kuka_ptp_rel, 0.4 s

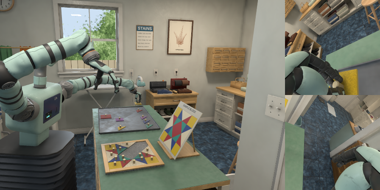R joints 143 83 -100 94 -120 109 -158, 499 -308 1287, 0 0 -100, 94 -34 0, 81, tips 13 -10 103, 18 89 104, 3 90 105. L joints 79 85 -93 46 108 -52 50, 538 708 961, 0 0 -100, -64 -77 0, 6, tips 13 -28 104, 20 -46 106, 5 -47 105. Torso joints 232. Base. Camera 693 -1074 1447, -6 97 -23, 100 7 1

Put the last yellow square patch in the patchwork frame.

L: PTP_REL {A1 0.21, A2 0.24, A3 -0.20, A4 0.87, A5 -0.58, A6 -0.02, A7 0.89}
L: GRIP(3.7)
L: SET_middle({middle_x 0.0, middle_y -1.0, middle_z 1.4})
